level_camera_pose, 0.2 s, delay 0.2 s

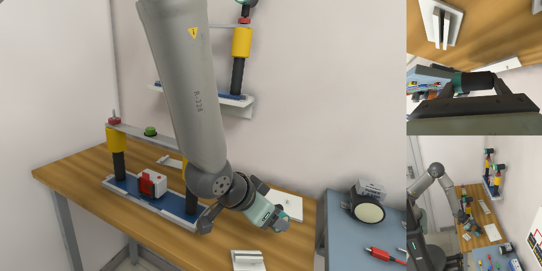R 170 329 363, 67 65 36, -49 1 87, 76. Base. Camera 394, 3 38 92, 100 -7 0
R542582341567565536451501587076 B500500500

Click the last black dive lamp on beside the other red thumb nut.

R531562336553577535461486591066
